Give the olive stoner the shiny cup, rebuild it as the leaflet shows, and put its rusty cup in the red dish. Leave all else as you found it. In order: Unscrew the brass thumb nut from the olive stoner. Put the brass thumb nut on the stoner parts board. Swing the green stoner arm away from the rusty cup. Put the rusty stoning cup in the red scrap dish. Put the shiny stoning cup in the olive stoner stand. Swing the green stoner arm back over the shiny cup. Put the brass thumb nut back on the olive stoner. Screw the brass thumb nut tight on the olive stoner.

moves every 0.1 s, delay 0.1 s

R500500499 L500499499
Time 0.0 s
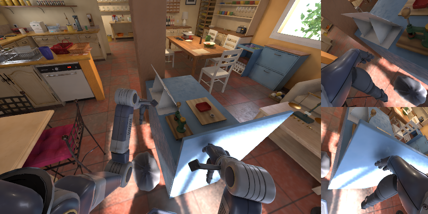C542 R548623297500600500518500598096t515488623i521606624m504606625r487607622l472604602e534635231 L477619364500600500482500402096t515512623i521394624m504394625r487393622l472396602e458626290 E510542

E490503
E466510
E432520
E400529
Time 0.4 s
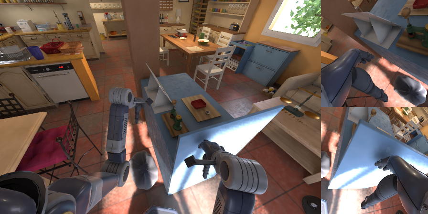C544 R542622301500600500511500599096t515488623i521606624m504606625r487607622l472604602e534635234 L466618362500600500489500401096t515512623i521394624m504394625r487393622l472396602e454626287 E506543

E380535
E375536
E389533
E418524
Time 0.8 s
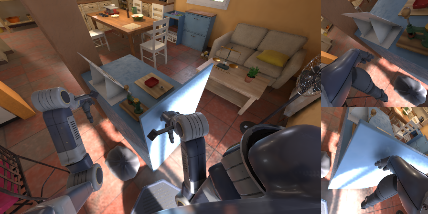C552 R503619314500600500462500592096t515488623i521606624m504606625r487607622l472604602e527632251 L407615331500600500538500408096t515512623i521394624m504394625r487393622l472396602e431623260 E477552

E453514
hold
hold
hold
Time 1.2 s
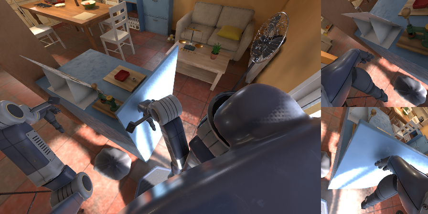C556 R484618313500600500442500582096t515488623i521606624m504606625r487607622l472604602e522631258 L387614309500600500558500418096t515512623i521394624m504394625r487393622l472396602e427621245 E465556

hold
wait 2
R501498499 L501498499
R501494499e499494500 L501494499e500495500
R501488499e502488501 L501487499e500488500
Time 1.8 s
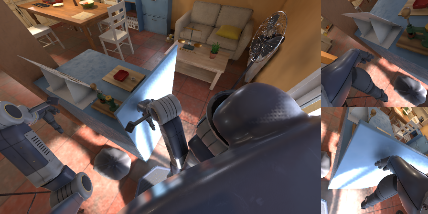C556 R484618313500600500442500582096t515488623i521606624m504606625r487607622l472604602e521631258 L387614309500600500558500418096t515512623i521394624m504394625r487393622l472396602e427622245 E464556

R501481499e499481500 L501481499e500481500
R501475499e490476497 L501476499e499478502
R501472499e484474496 L501472499e498476503
R501476499e492477498 L501475499e498477502
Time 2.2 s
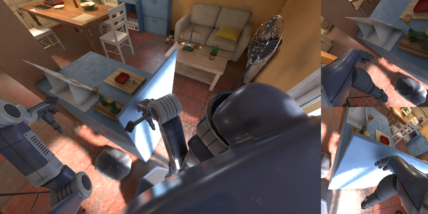C556 R484617313500600500442500582096t515488623i521606624m504606625r487607622l472604602e519631257 L387613309500600500558500418096t515512623i521394624m504394625r487393622l472396602e426622245 E464556

R501480500e500480500 L501479499e500479500
R501480500e502480501 L501481500e501480500
R501479500e499479500 L501479500e500479500
R501479499e500479500 L501479499e500479500
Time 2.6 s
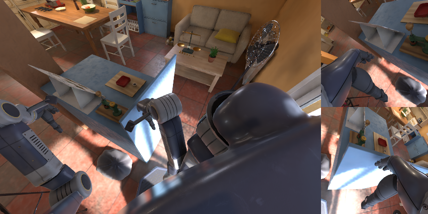C556 R484616313500600500442500582096t515488623i521606624m504606625r487607622l472604602e518631257 L387613309500600500558500418096t515512623i521394624m504394625r487393622l472396602e426622246 E464556

R501480499e502480500 L501479499e500480499
R501480499e501480500 L501480499e500480500
R501479499e498479500 L501479499e500480500
R501481499e504481501 L501481499e501481499
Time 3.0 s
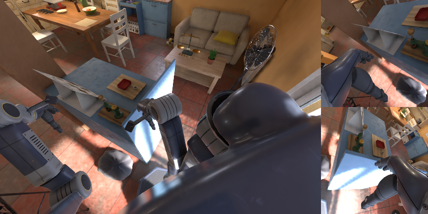C556 R484617313500600500442500581096t515488623i521606624m504606625r487607622l472604602e518631257 L387613309500600500558500418096t515512623i521394624m504394625r487393622l472396602e426622245 E464556

R501487499e517486505 L501487499e502484496
hold
hold
L501499500
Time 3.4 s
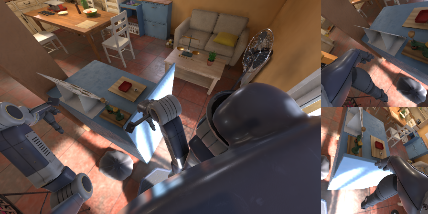C556 R484618313500600500442500582096t515488623i521606624m504606625r487607622l472604602e522631258 L387615309500600500558500418096t515512623i521394624m504394625r487393622l472396602e427622244 E464556

hold
hold
hold
R500499499
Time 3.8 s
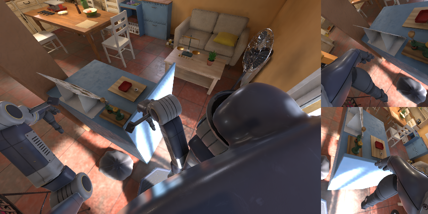C556 R484618313500600500442500582096t515488623i521606624m504606625r487607622l472604602e522631258 L387614309500600500558500418096t515512623i521394624m504394625r487393622l472396602e427621244 E464556

R498499499499500501500
R495499499499501502500
R492499498498501503500e497499502
R489498498497502504500e494499503
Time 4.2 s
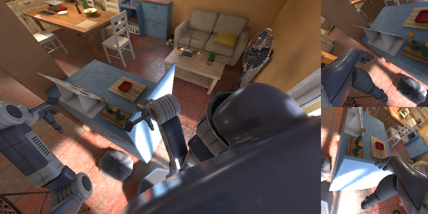C556 R482618313498600499443500582096t515488623i521606624m504606625r487607622l472604602e520630257 L387614309500600500558500418096t515512623i521394624m504394625r487393622l472396602e427621244 E464556

R487497498497502505500e490498503 L501499499
R484495498496503506500e487498503
R480494499496503507500e485496504
R478492500496503507500e484496506
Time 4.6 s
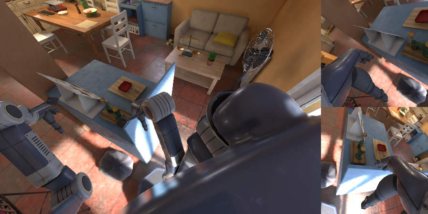C556 R475616312490599493446501584096t515488623i521606624m504606625r487607622l472604602e517630259 L387614309500600500558500418096t515512623i521394624m504394625r487393622l472396602e427621244 E464556

R476489501495504508500e483495509
R474487503495505509500e482494511
R473485505496505509500e481494513
R473481507497505509500e480494517
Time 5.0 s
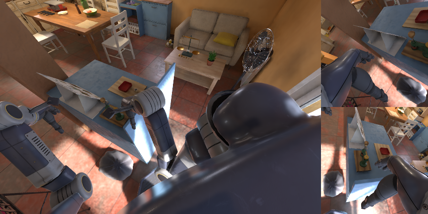C556 R463612314478597487451501587096t515488623i521606624m504606625r487607622l472604602e509628262 L387614309500600500558500418096t515512623i521394624m504394625r487393622l472396602e427621244 E464556

R473478509498505509500e480493521
R474476511498506509500e481492524
R475474514499507509500e483491528
R477473517500507508500e485490532
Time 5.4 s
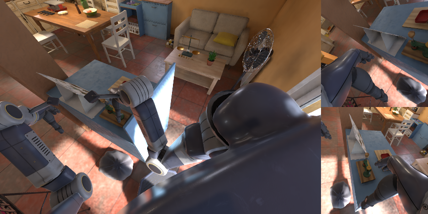C556 R451602318465593486459498591096t515488623i521606624m504606625r487607622l472604602e500624271 L387614309500600500558500418096t515512623i521394624m504394625r487393622l472396602e427622244 E464556

R480472520501508507500e488489535
R482472523502509507500e491488538
R485474525503509505500e495487541
R490476528504510503500e500486544
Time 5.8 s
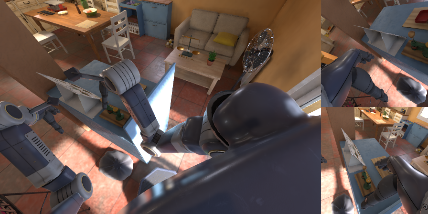C556 R441590328454589493471492595096t515488623i521606624m504606625r487607622l472604602e495619286 L387614309500600500558500418096t515512623i521394624m504394625r487393622l472396602e427621244 E464556

R494478531505512502500e505484545
R498482533505513501500e511484545
R500486533506512500500e515482545
R499490528505510499500e518481543
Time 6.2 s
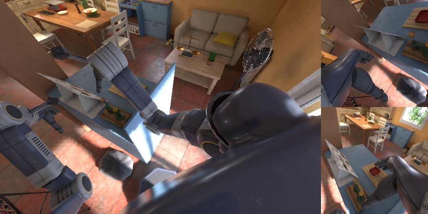C556 R438581343453588508489485598096t515488623i521606624m504606625r487607622l472604602e496612306 L387614309500600500558500418096t515512623i521394624m504394625r487393622l472396602e427622244 E464556

R494495518504505498500e518479539
R489500508502501497500e518477535
R487507502499498496500e517475532
R490513500497498494500e518474529
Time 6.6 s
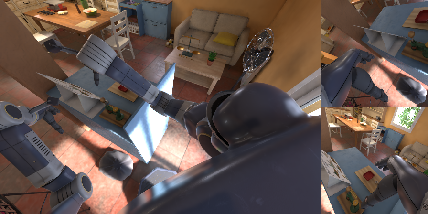C556 R434580350458589515495481598096t515488623i521606624m504606625r487607622l472604602e504603323 L387614308500600500558500418096t515512623i521394624m504394625r487393622l472396602e427622244 E464556

R497519502496500492500e519473527
R504524507496502491500e521474524
R510527511495505491500e522475521
R516527514495507491500e522475519
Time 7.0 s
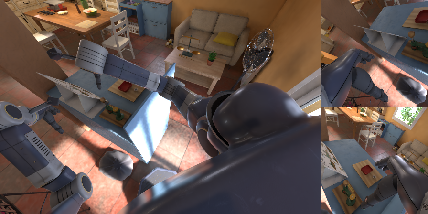C556 R434590352470595510494487599096t515488623i521606624m504606625r487607622l472604602e513592335 L387614308500600500558500418096t515512623i521394624m504394625r487393622l472396602e427622244 E464556

R521527516495508491500e522476516
R525526517495510491500e520477513
R528524518495511492500e519477511
R529522517495511492500e518480509
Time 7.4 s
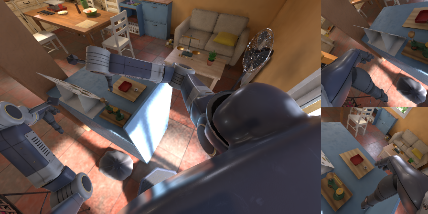C556 R444603360484599506507495600096t515488623i521606624m504606625r487607622l472604602e522581342 L387614308500600500558500418096t515512623i521394624m504394625r487393622l472396602e427621244 E464556

R529519516496511493500e516481507
R528516515497510494500e513484505
R526513513497510494500e512485504
R523510510498509495500e510487503
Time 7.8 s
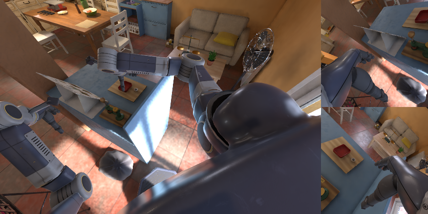C556 R457611367495600502523499597096t515488623i521606624m504606625r487607622l472604602e530573345 L387614308500600500558500418096t515512623i521394624m504394625r487393622l472396602e427621244 E464556

R519507508499507496500e508490502
R514505506499505497500e505495501
R509503503499503499500e501498500
Re501499500
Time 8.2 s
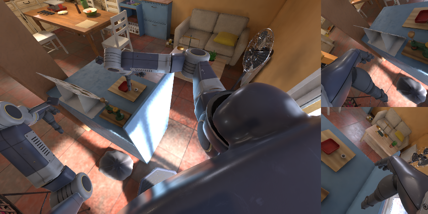C556 R464614371500600500532500595096t515488623i521606624m504606625r487607622l472604602e534569346 L387614308500600500558500418096t515512623i521394624m504394625r487393622l472396602e427621244 E464556

hold
hold
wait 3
R501499498
hold
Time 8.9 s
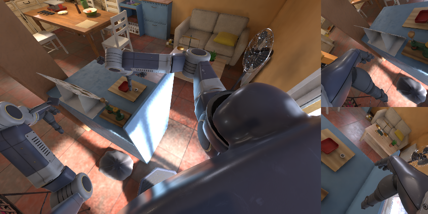C556 R465615371500600500533500595096t515488623i521606624m504606625r487607622l472604602e534569346 L387614308500600500558500418096t515512623i521394624m504394625r487393622l472396602e427622244 E464556

R501499498
R501499498
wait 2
B500499502
B499494507
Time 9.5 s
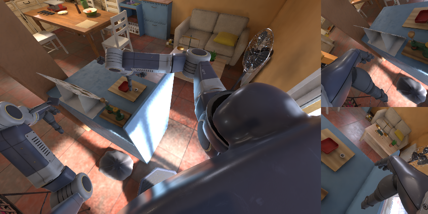C556 R465615370500600500533500595096t515488623i521606624m504606625r487607622l472604602e535569346 L387614308500600500558500418096t515512623i521394624m504394625r487393622l472396602e427622244 E464556

B498488514
B497481522
B496475530
B496469538
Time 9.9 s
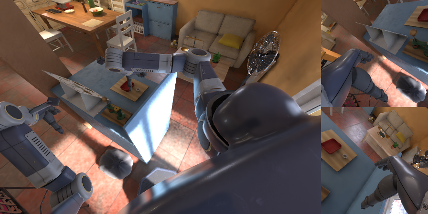C556 R465615371500600500533500595096t515488623i521606624m504606625r487607622l472604602e536569345 L388615309500600500558500418096t515512623i521394624m504394625r487393622l472396602e427622245 E465556

B495463544
B495458550
B494453556
B494449562
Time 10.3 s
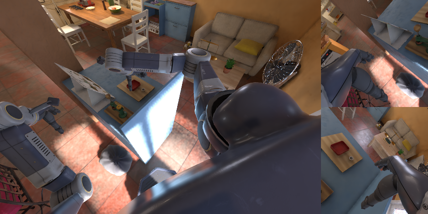C556 R465615371500600500533500595096t515488623i521606624m504606625r487607622l472604602e535569345 L387614309500600500558500418096t515512623i521394624m504394625r487393622l472396602e425622245 E464556

B494445566
B494441570
B493438574
B493436577
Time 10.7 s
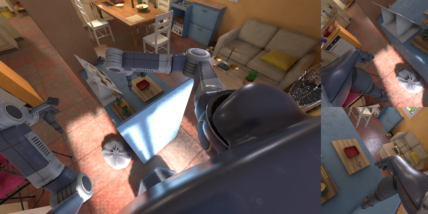C556 R465615371500600500533500595096t515488623i521606624m504606625r487607622l472604602e535569344 L387614309500600500558500418096t515512623i521394624m504394625r487393622l472396602e425622245 E464556

B494434578
B494433579
B493433580
B493434580
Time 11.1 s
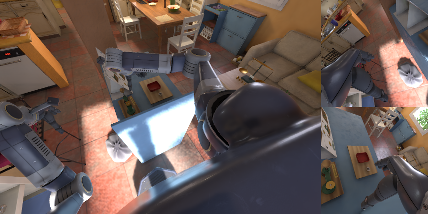C556 R465615371500600500533500595096t515488623i521606624m504606625r487607622l472604602e535569344 L387614309500600500558500418096t515512623i521394624m504394625r487393622l472396602e424622245 E464556

B494435579
B494436577
B493438574
B493441570
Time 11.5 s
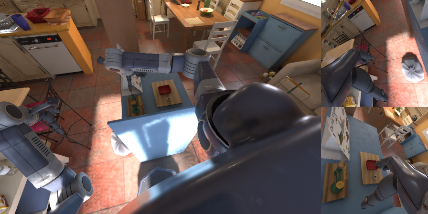C556 R465615371500600500533500595096t515488623i521606624m504606625r487607622l472604602e534569344 L387614309500600500558500418096t515512623i521394624m504394625r487393622l472396602e424622245 E464556

B494445566
B495448562
B495453557
B494458551
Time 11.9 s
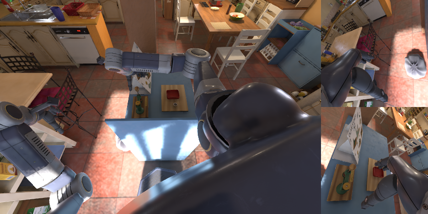C556 R464615371499600500533501595096t515488623i521606624m504606625r487607622l472604602e534569344 L387614309500600500558500418096t515512623i521394624m504394625r487393622l472396602e424622245 E464556

B495463545
B496468538
B496475531
B497481523
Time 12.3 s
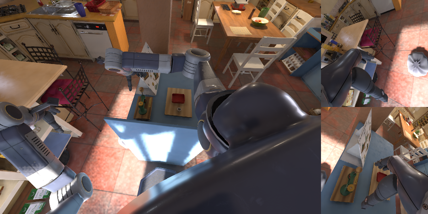C556 R464615370499600500533501595096t515488623i521606624m504606625r487607622l472604602e534569345 L387614308500600500558500418096t515512623i521394624m504394625r487393622l472396602e425622244 E464556

B498487515
B499493508
hold
hold
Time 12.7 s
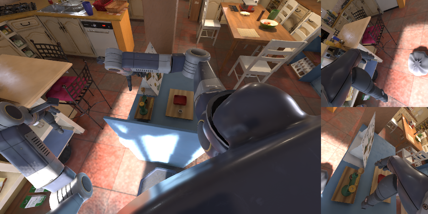C556 R464615370499600500533501595096t515488623i521606624m504606625r487607622l472604602e534569345 L387614308500600500558500418096t515512623i521394624m504394625r487393622l472396602e426622243 E464556

hold
hold
hold
hold
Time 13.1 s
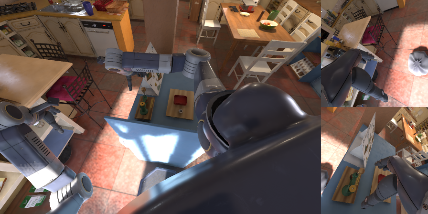C556 R465615371500600500533500595096t515488623i521606624m504606625r487607622l472604602e535569346 L388614308500600500558500418096t515512623i521394624m504394625r487393622l472396602e427622244 E464556

hold
Ri501500500r500489501l500498501
Ri502500500m501500500r500458494l502476507
Ri502500500m502500500r502437467l506446496
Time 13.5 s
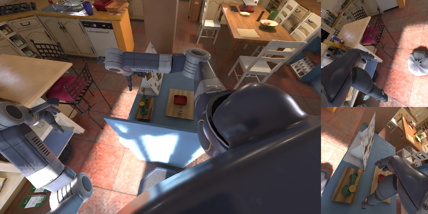C556 R465615370500600500533501595096t515488623i522605624m504606625r487598623l472602604e535569346 L387614308500600500558500418096t515512623i521394624m504394625r487393622l472396602e427622244 E464556

Rm502500500r503452448l507440467
Rl505464455
Rl501491467
Rl500501486
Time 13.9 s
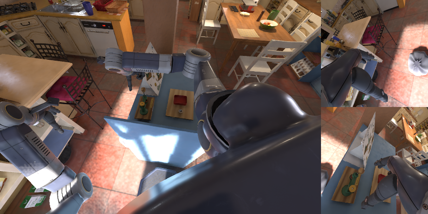C556 R465615370500600500533500595096t515488623i523606624m506606625r490540572l479537569e535569346 L387614308500600500558500418096t515512623i521394624m504394625r487393622l472396602e427622244 E464556

Rt500501500i500498501m500499500r500500495l500501495
R501509499500504500500t500509501i500488501m500491500l500501497
R502524499500509500500t500511501i500486501m500488500
R503540499500515500500t500514501i501489500m500488500
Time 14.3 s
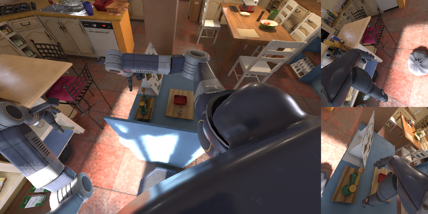C556 R465618371500600500537501593090t515494624i523596626m506600625r490540566l478539560e534570346 L387614308500600500558500418096t515512623i521394624m504394625r487393622l472396602e427622244 E464556

R503551500501519500500t500512500i501490500m500488500e483526493
R503555500501521500500t500512500i500489500m500488500e481526491
R503553499500520500500t500513500i500489500m500488500e481527489
R504547498500518500500t500502500i500501500m500499500e482524489
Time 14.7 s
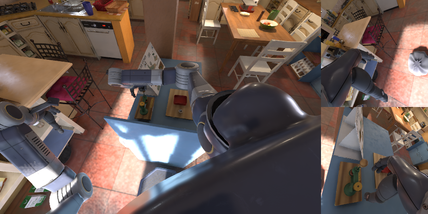C556 R466640371500600500561500579059t515509624i524582626m506585625r490540566l478539560e528581343 L387614308500600500558500418096t515512623i521394624m504394625r487393622l472396602e427622244 E464556

R503540499501514500500t501514499i499495500m500494499r500501499l501500499e484519490
R502532499501509500500t500502500i500496500m500495500r500501500l501500500
R502526499t500503500
R501516499t500510498i500494499m500495499r500500499l500500499
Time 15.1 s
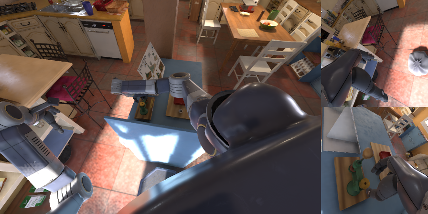C556 R467657371500600500575500566044t515518624i524577626m506578625r490541566l479539559e522589338 L387614308500600500558500418096t515512623i521394624m504394625r487393622l472396602e427622244 E464556

R501506499t499500500i500499500m500499500r500499500l500499500
Rt500497500i500501500l500500501
Rr500500501l500500501
hold
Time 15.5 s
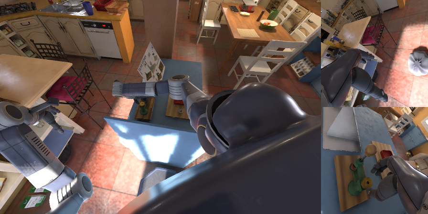C556 R467660371500600500575500567042t515519624i524576626m506576625r490540566l479539560e521592337 L387614308500600500558500418096t515512623i521394624m504394625r487393622l472396602e427622244 E464556

R501506499
R501516499
R501520499
R500517499500500500500
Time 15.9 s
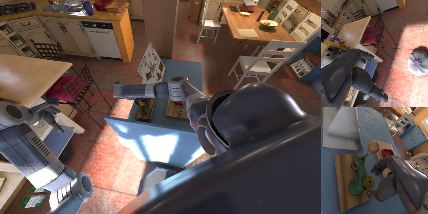C556 R467665371500600500575500567044t515518624i524576626m506576625r490540566l479539560e521593336 L387614308500600500558500418096t515512623i521394624m504394625r487393622l472396602e427622244 E464556

R500510499
R501504498
hold
hold
